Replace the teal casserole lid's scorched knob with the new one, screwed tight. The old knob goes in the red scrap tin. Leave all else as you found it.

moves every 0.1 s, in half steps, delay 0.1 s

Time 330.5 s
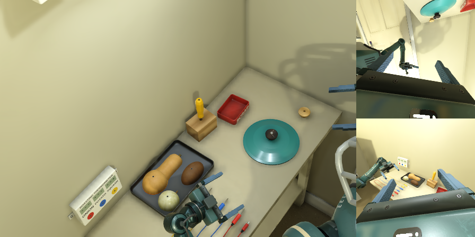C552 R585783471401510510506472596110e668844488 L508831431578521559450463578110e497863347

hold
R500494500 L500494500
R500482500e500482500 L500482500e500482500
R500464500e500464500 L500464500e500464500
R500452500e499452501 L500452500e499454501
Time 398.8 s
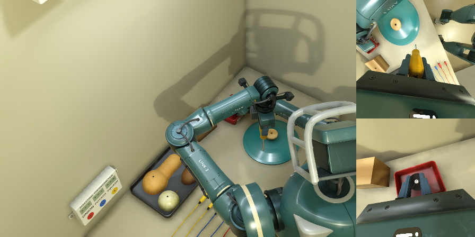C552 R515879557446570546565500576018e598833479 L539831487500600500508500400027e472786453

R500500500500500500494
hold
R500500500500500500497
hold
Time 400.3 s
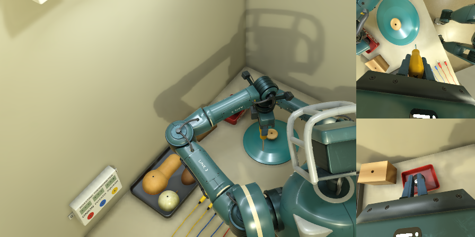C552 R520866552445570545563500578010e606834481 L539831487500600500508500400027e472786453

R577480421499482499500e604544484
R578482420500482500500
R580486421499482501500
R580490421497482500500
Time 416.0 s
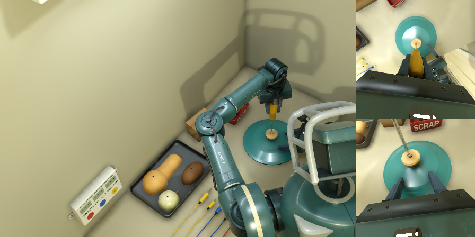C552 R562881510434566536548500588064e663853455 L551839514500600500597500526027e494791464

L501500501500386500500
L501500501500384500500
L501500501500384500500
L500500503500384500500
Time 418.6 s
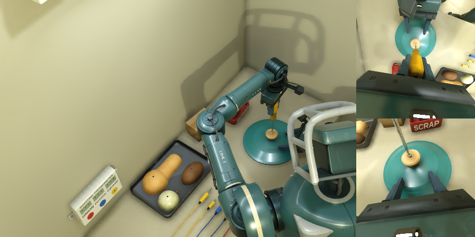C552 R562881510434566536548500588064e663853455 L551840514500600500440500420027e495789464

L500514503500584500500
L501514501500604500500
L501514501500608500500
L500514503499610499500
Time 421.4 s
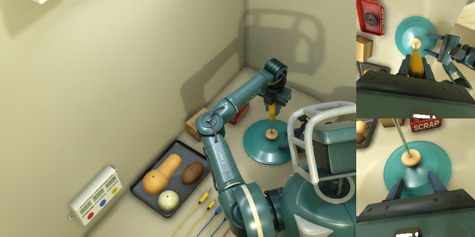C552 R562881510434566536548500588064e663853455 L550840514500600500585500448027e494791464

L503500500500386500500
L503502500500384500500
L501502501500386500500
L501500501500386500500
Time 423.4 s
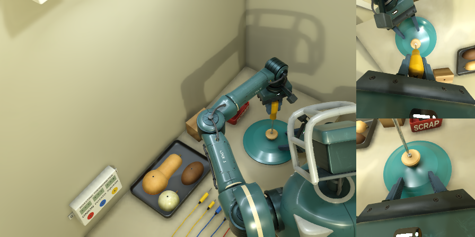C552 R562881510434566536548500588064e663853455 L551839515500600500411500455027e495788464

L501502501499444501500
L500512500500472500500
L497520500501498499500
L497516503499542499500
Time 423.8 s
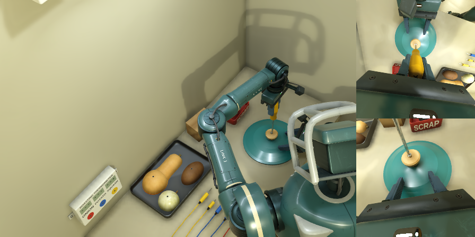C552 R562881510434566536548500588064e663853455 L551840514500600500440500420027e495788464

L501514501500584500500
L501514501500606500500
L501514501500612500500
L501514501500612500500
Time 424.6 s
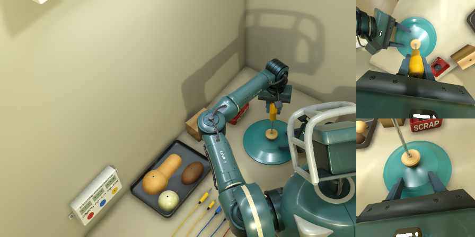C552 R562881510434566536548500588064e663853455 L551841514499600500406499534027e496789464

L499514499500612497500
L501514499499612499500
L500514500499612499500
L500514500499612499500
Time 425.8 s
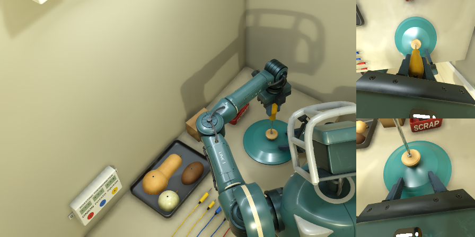C552 R562881510434566536548500588064e663853455 L551841514500600500592500540027e494791464

L500514500499612501500
L500514503497612503500
L499514501499604501500
L500514500499568501500
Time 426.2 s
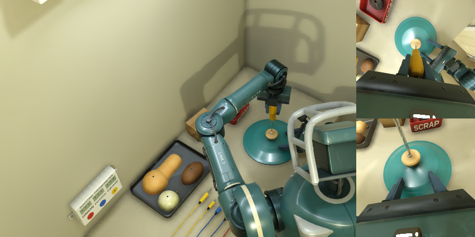C552 R562881510434566536548500588064e663853455 L551841514500600501593500463027e494791464

hold
hold
L497512503497502500500
hold
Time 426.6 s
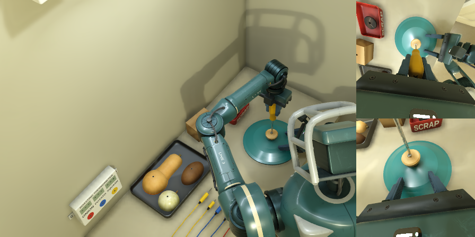C552 R562881510434566536548500588064e663853455 L551841514500600501578501438027e494792464

hold
L499496499
L499480499499494501500
L500478497500456500500
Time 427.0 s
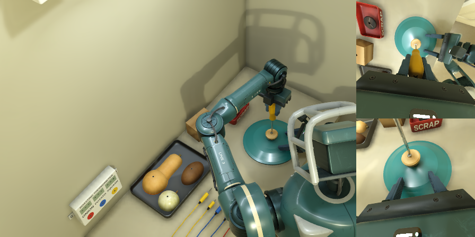C552 R562881510434566536548500588064e663853455 L550841514500600500578500437027e494792464

L501490499500412500500
L500500500500390500500
L501500499500386500500
L501500499500386500500
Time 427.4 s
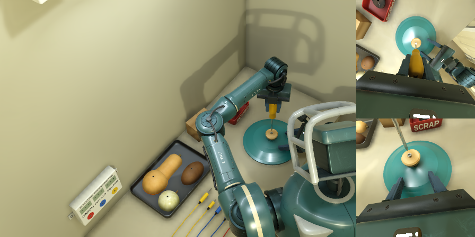C552 R562881510434566536548500588064e663853455 L550838514500600500599500485027e494790464

L503500500500384500500
L501500501500384500500
L501500501500386500500
L501500501500384500500
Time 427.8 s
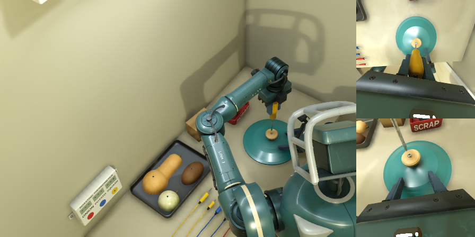C552 R562881510434566536548500588064e663853455 L551838513500600500578500563027e494789464

L503502503500384500500
L503502503500386500500
L501500501500384500500e503490500
L500500503500384500500
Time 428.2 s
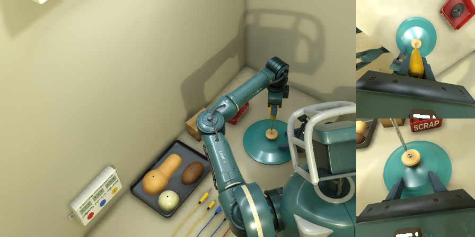C552 R562881510434566536548500588064e663853455 L551838514500600500506500600027e495789464

L500500503500384500500
L500500503500386500500
L498500504500384500500
L498502504500384500500
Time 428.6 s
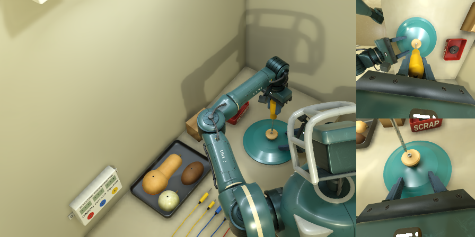C552 R562881510434566536548500588064e663853455 L552838514500600500430500571027e495787464

L497502503500384500500
L499500501500386500500
L499500501500384500500
L499500501500384500500
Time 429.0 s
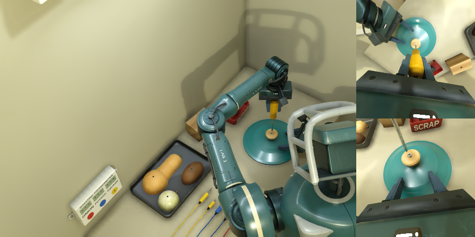C552 R562881510434566536548500588064e663853455 L551838514500600500400500495027e495786463

L497500500500386500500
L497500503499384501500
L500502503499384501500
L500502500500386500500
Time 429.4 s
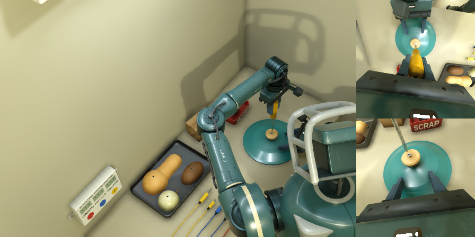C552 R562881510434566536548500588064e663853455 L551838514500600500437500422027e495785463

L497500500500386500500
L497500500500384500500
L499500499500392500500
L500500500500432500500
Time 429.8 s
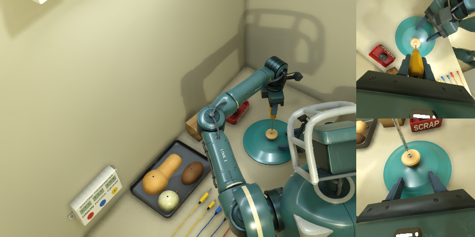C552 R562881510434566536548500588064e663853455 L550838514500600500515500401027e495783463

L499500501499474499500
hold
hold
L499500501500500500500
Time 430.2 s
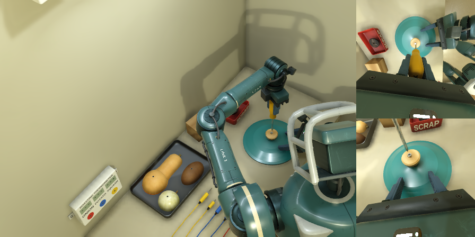C552 R562881510434566536548500588064e663853455 L550838514500600500544500410027e495783463

hold
L500502503
L500508503
L500514503
L498510504
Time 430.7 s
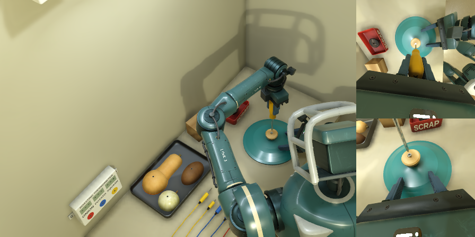C552 R562881510434566536548500588064e663853455 L550839514500600500544500410027e495783463

L500504503
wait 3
L499502501
L497504500
L497510500
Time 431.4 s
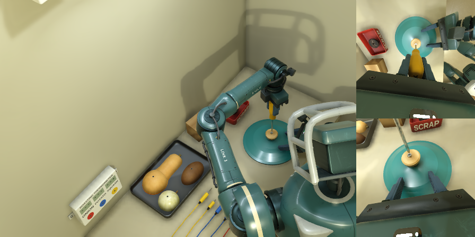C552 R562881510434566536548500588064e663853455 L550840515500600500544500410027e495784463

L500516500500506500500
L500512503500544500500
L503506503501584501500
L503506503501604501500
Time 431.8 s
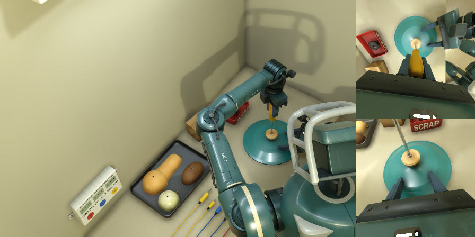C552 R562881510434566536548500588064e663853455 L550841514500600500533500406027e495785463

L503506506500610500500
L501506507499612499500
L500506506500612497500
L503506503501610499500
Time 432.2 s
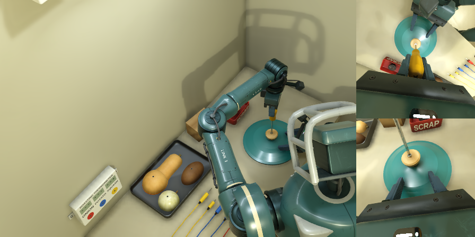C552 R562881510434566536548500588064e663853455 L550841515499600499458499409027e496786464

L503504503501610499500
L504504502501610499500
L503504503500610497500
L503502503500610497500
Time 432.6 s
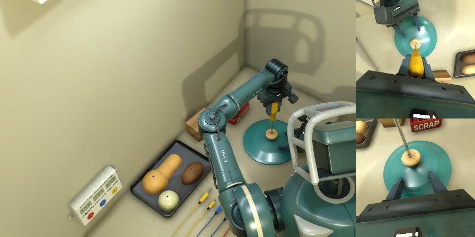C552 R562881510434566536548500588064e663853455 L551842515499600500406499466027e496788464

L504502499501610499500
L504502499501610499500
L503502500500608497500
L503502500499608499500
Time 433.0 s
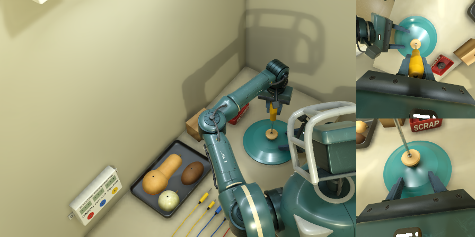C552 R562881510434566536548500588064e663853455 L551842515499600501410499544027e496789464

L503502500499610499500
L503502500499610499500
L500502497500610497500
L499502496500610497500
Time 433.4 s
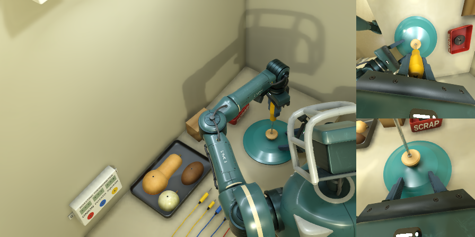C552 R562881510434566536548500588064e663853455 L552842515499600500468500595027e496789464

L500502497499610499500
L499502499499608499500
L499502499499610499500
L496502498499608499500
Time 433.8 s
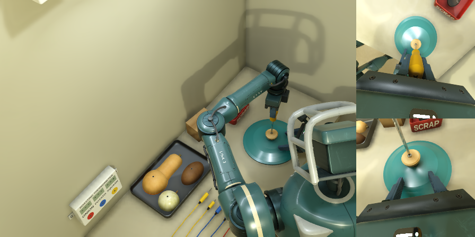C552 R562881510434566536548500588064e663853455 L551842514499600501545499589027e495790464

L499502501497602500500
L499502501497566500500
hold
L501502499500504500500
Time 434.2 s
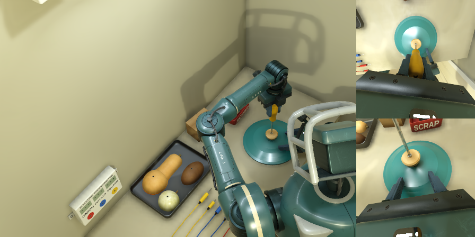C552 R562881510434566536548500588064e663853455 L551842514500600500591500542027e495791464

hold
L500502500
L500500500
L500492500
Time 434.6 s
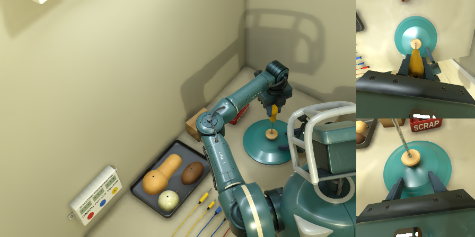C552 R562881510434566536548500588064e663853455 L551842514499600501591500541027e494791464

L500484500499492499500
L499486501499454499500
L501494501500412500500
L503500503500390500500
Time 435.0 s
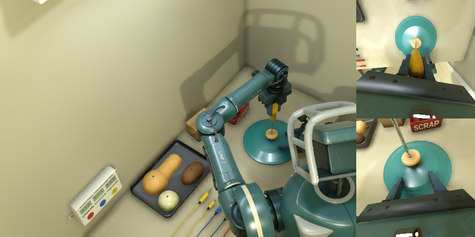C552 R562881510434566536548500588064e663853455 L551839513500600500580500560027e494790464

L504500504500386500500e507488502
L501500504500386500500
L501500504500384500500
L501500504500384500500
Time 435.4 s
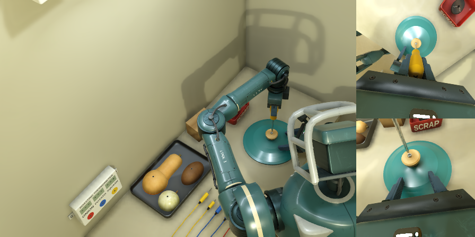C552 R562881510434566536548500588064e663853455 L552839514500600500511500599027e495788464

L500500506500384500500
L498500504500384500500
L498500504500384500500
L498500504500384500500
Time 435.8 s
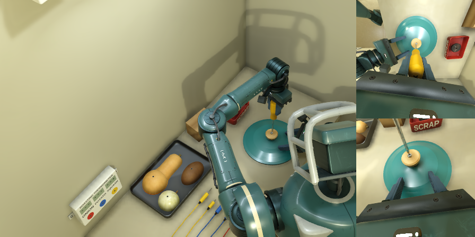C552 R562881510434566536548500588064e663853455 L552839514500600500433500574027e496787464

L497500503500384500500
L497502503500386500500
L496502501500386500500
L498500504499384501500
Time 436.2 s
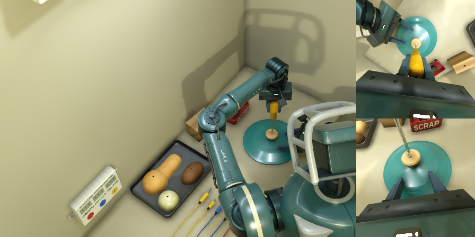C552 R562881510434566536548500588064e663853455 L551839515500600501400500500027e496786464

L496500501500384500500
L497500500500386500500
L496500498500386500500
L494500500499384499500
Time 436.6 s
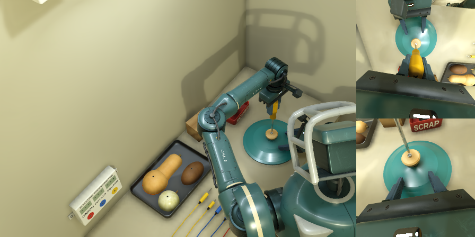C552 R562881510434566536548500588064e663853455 L551839515500600500433500426027e495785463

L497500497500384500500
L500500500499384501500
L503500500499390501500
L499502499500414500500
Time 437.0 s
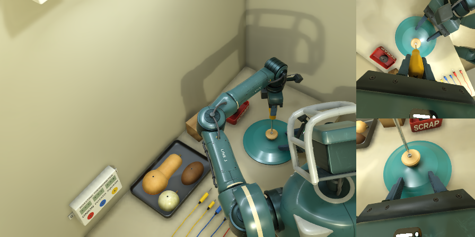C552 R562881510434566536548500588064e663853455 L550839515500600500510500401027e495784463

L499504499500444500500
L497512503499472499500
L501522501500498500500
L500518503500542500500
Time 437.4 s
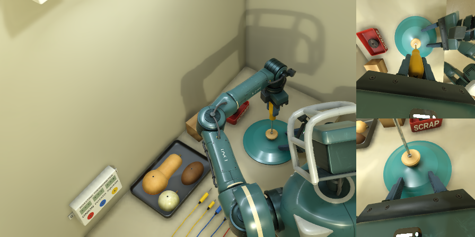C552 R562881510434566536548500588064e663853455 L550841514500600500544500410027e495783463

L501508504500584500500
L501508504500606500500
L500508503501612499500
L500508503501612499500
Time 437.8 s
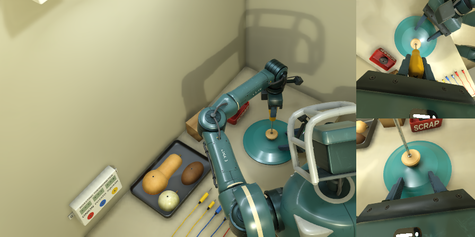C552 R562881510434566536548500588064e663853455 L551842515499600500487500401027e496785463

L500508506500612497500
L504508504500610500500
L504508504500610500500
L504508502501612499500
